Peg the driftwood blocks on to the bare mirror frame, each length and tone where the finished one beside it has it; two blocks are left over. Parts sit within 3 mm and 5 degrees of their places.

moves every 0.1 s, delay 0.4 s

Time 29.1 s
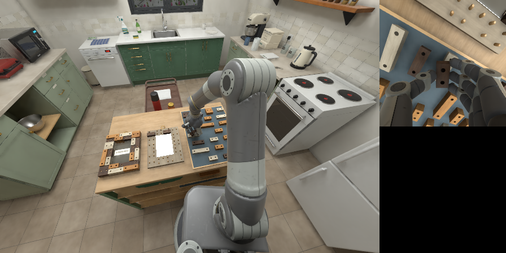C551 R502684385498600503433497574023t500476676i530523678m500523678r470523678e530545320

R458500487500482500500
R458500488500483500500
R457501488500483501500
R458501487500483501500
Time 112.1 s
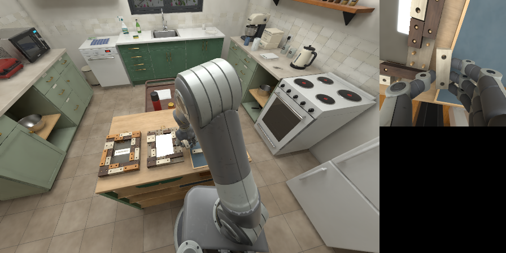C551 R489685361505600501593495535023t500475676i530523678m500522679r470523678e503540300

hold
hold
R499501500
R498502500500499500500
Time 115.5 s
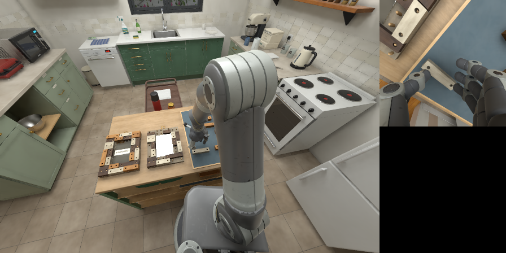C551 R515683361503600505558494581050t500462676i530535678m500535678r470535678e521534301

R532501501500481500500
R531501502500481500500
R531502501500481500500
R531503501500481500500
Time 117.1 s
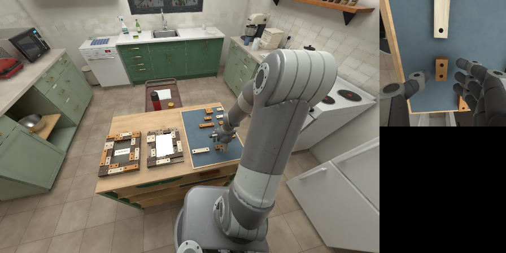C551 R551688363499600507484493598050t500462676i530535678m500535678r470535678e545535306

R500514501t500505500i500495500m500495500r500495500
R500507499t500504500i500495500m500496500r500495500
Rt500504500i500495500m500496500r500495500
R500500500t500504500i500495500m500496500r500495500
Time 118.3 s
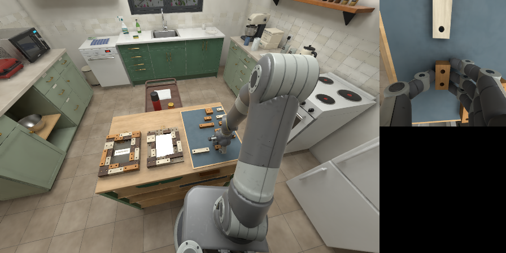C551 R551696363499600507484493598026t500472676i530522678m500522678r470522678e547539313

R497478500t500510498i500495499m500498499r500495499
R491473502500499500500m500497499
R476477507
R460486512
R452494514i500495498
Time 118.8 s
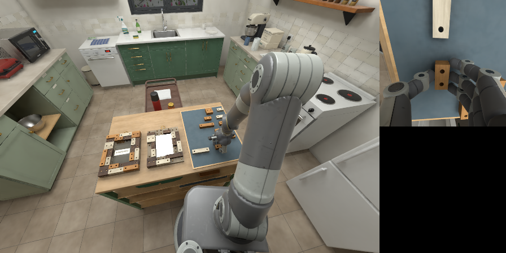C551 R551692363499600507484493598025t500473676i530521678m500522678r470521678e546536308

R451498513
R451498513
R451498514500499501500
R451499513
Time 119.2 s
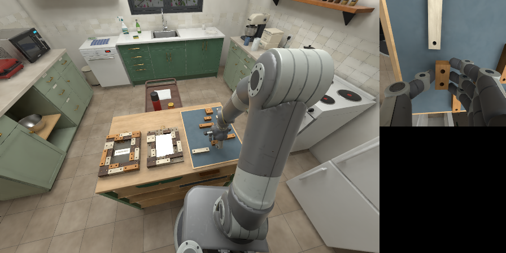C551 R538683367499600507483493598024t500474676i530521678m500522678r470521678e538534304

R451500513
R451500513
R451499514
R452499514
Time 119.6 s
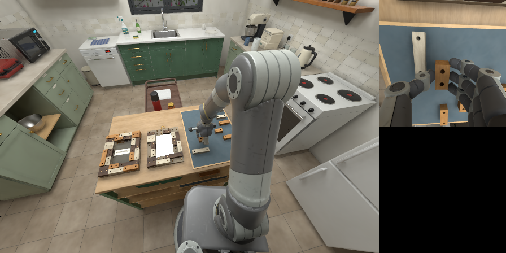C551 R516682373499600507483493598024t500474676i530521678m500522678r470521678e529537308

R452499513
R452499513501499500500
R451500514
R451500514
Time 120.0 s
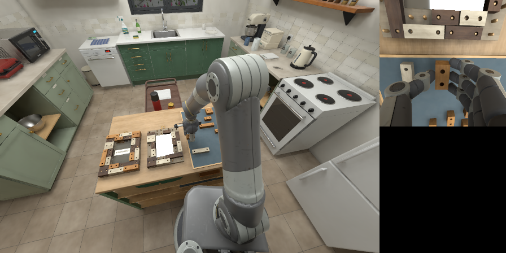C551 R495682379499600507483493598024t500474676i530521678m500522678r470521678e519541312

R451500513500499501500
R452501513
R453502513
R455503512
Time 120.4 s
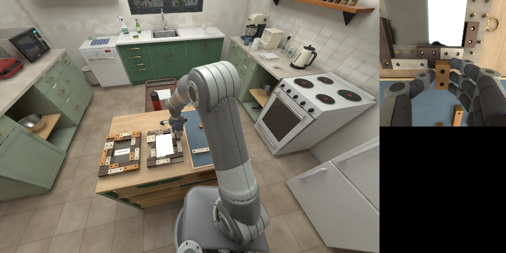C551 R473682385499600507482493598024t500474676i530521678m500522678r470521678e508548316

R461504511
R472506508
R482508505
R491506503
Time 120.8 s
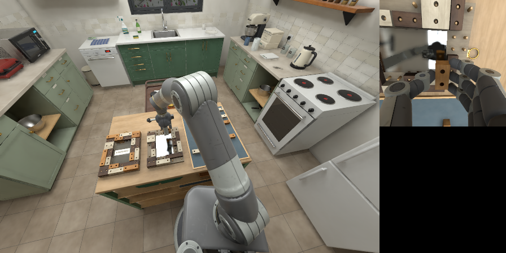C551 R452683391499600507481493598024t500474676i530521678m500522678r470521678e497557321

hold
hold
hold
R500499500500499500500
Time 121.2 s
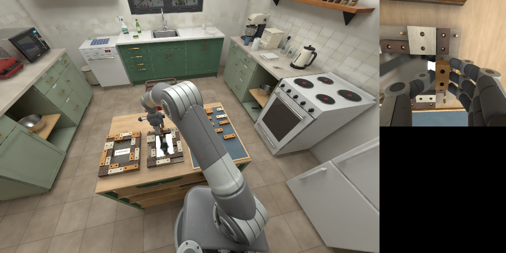C551 R441686394499600507481493598024t500474676i530521678m500522678r470521678e492563323

R500500500
R500502499
R500505498
R500507498
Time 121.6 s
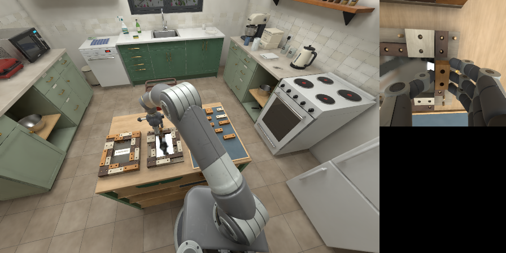C551 R440686394498600507481493598024t500474676i530521678m500522678r470521678e492563323

R500508499
R500509500
R500509501
R500509500
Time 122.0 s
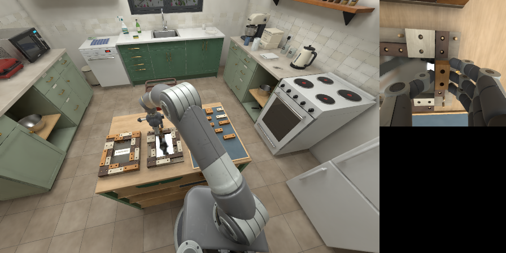C551 R440687394498600507480493598024t500474676i530521678m500522678r470521678e491564323

R500508500
R500505500
R500501500501500500500
hold
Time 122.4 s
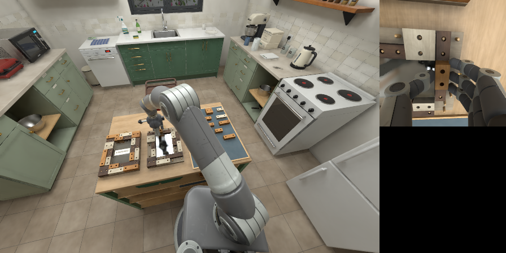C551 R440691394498600507480493598024t500474676i530521678m500522678r470521678e491566325

hold
Rt500506498i500497499m500498499
R501499500t500502500i500499500m500499500r500499500
R501498500t500499500i500501500m500501500r500501500
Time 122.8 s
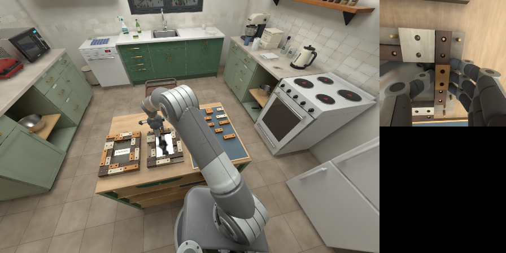C551 R440693394499600507480492598024t500474676i530521678m500522678r470521678e490567324

R500497500t500498500i500502500m500502500r500502500
R500493500t500497500i500503500m500504500r500504500
R501487500t500496500i500504500m500505500r500505500
R507480500499500500500t500489500i500512500m500511500r500512500
R516478499t500491500m500510500
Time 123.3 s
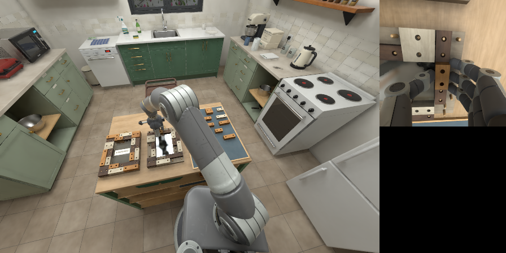C551 R440693394499600508480492598026t500473676i530522678m500523678r470522679e490566324

R532483498499499499500
R546490497498499499500
R553495498
R554498498498500500500
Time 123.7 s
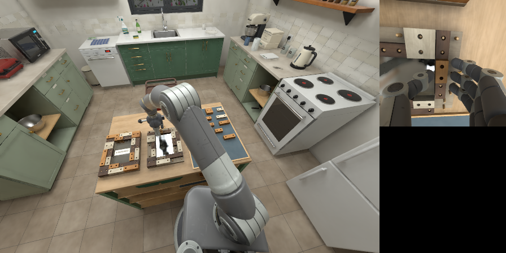C551 R442686394498600507480493598040t500467676i530529678m500530678r470530679e494561322

R554499497
R553499497498500499500
R554499497
R554500498
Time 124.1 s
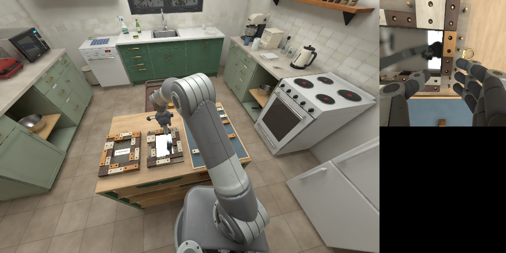C551 R462682392499600505479494598049t500462676i530535678m500535678r470535679e505553321

R553500497498499499500
R553500497
R553500497
R554500497498500500500
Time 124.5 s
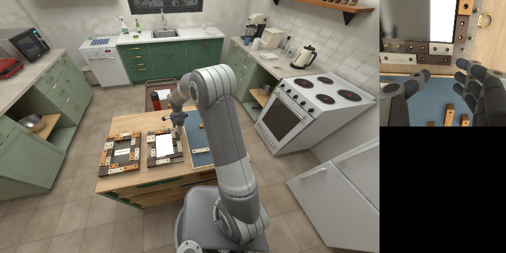C551 R486682391499600504479496598050t500462676i530535678m500535678r470535679e517547320

R554500498
R553500498499500499500
R553500497499500499500
R553500497498500499500
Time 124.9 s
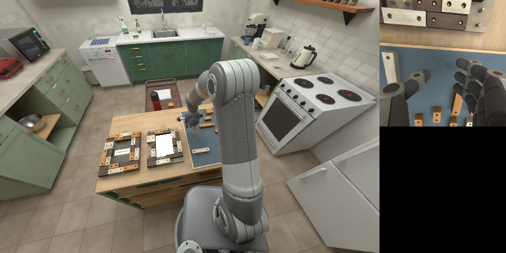C551 R509682390500600502478498597050t500462676i530535678m500535678r470535679e528544319

R554501498
R553501498
R553501497499499500500
R552502497498499499500
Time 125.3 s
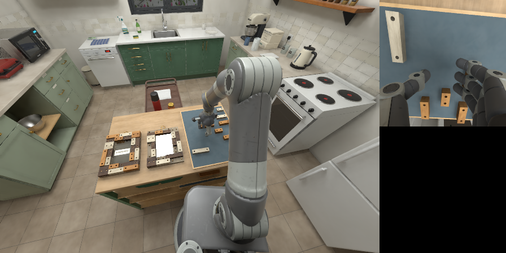C551 R533682388500600500478500597050t500462676i530535678m500535678r470535679e538543319

R547504498
R540506498499500499500
R529508498499500500500
R518511499499500500500
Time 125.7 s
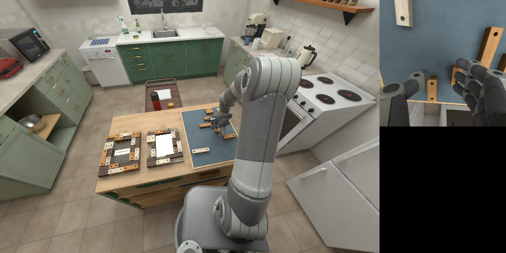C551 R557682387500600498477502597050t500462676i530535678m500535678r470535679e548544319

R508508500
hold
R500499500500500499500
hold
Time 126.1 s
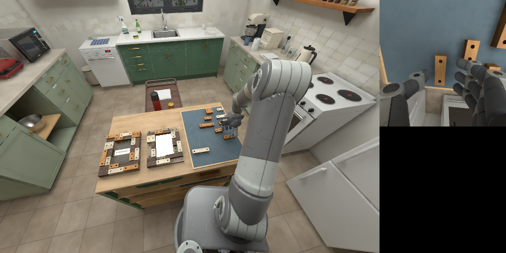C551 R572685386500600496477504597050t500462676i530535678m500535678r470535679e555547322

R500502500t500505500i500496500m500496500r500495500
R500510498t500506500i500495500m500495500r500494500
R499518497i500495500m500495500
R500519499t500506500i500495500m500495500r500494500
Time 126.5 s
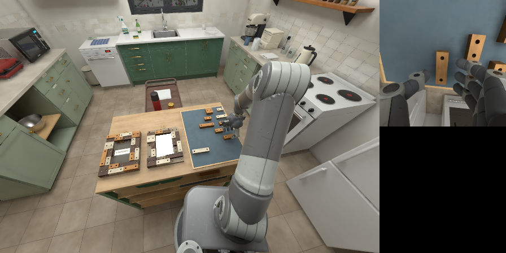C551 R573687386501600496477505597050t500462676i530535678m500535678r470535679e555547322

R500515499t500506500i500495500m500495500r500494500
R500507499t500506500i500495500m500495500r500494500
Rt500506500i500495500m500495500r500494500
R500500500t500506500i500495500m500495500r500494500
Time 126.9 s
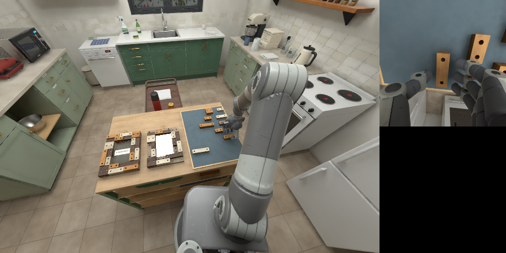C551 R573692385501600495477505597040t500467676i530531678m500531678r470530679e555550325

Rt500506500i500495500m500495500r500494500
Rt500501499i500499500m500495500r500499499
Rt500503499i500499500m500499500r500498499
Rt500506498i500498499m500499499r500496498
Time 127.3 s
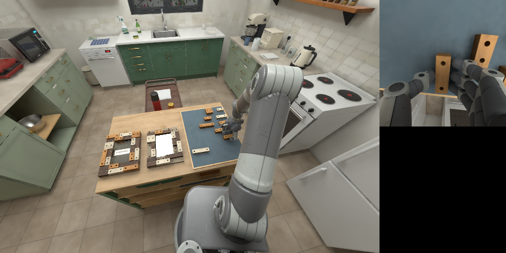C551 R573695385501600495477505597028t500473676i530525678m500525678r470523679e556551326

Rt500510497i500496499m500498499r500495499
R500499500t500511497m500497499r500494499
R500494500t500510497
R499487500t500509497i500495498m500496499r500494498
R498477500
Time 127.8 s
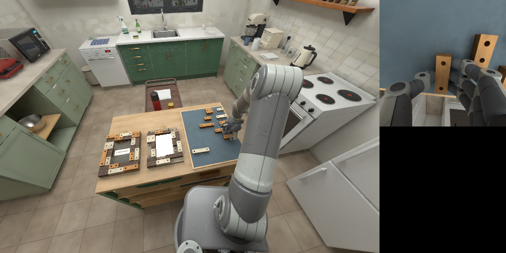C551 R573695385501600496477505597025t500474676i530524678m500523678r470522678e556551326

R493470501
R475475502
R457484504500501500500
R447492505
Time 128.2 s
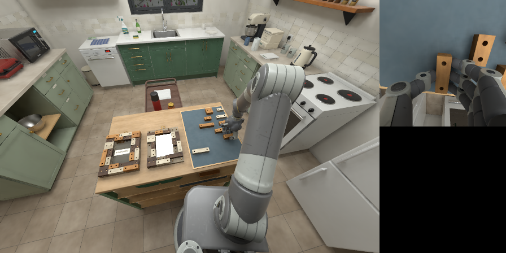C551 R573691385501600496477505597024t500475676i530524678m500523678r470522679e555548323

R445496505
R446498505
R445499505
R445500505
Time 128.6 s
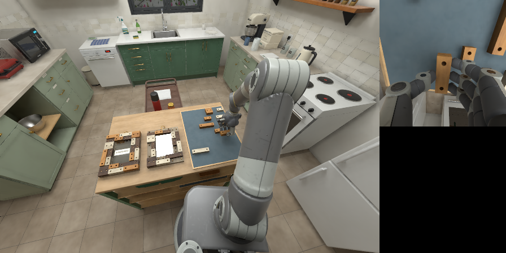C551 R560682387501600496477504597024t500476676i530524678m500523678r470522679e547544319

R445500505501500501500
R446499505
R446499505
R446500505
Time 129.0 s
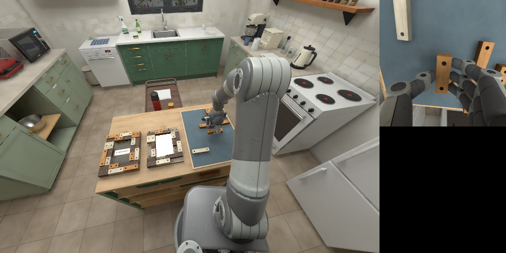C551 R536681389502600496478505597024t500476676i530524678m500523678r470522679e536544320

R446500505
R446500505501501500500
R445500504
R445500504
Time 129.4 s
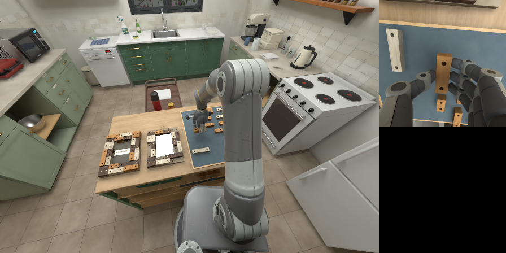C551 R511681391501600496478504597024t500476676i530524678m500523678r470522679e526547322

R446500505
R446500505501500501500
R446500505
R446500505
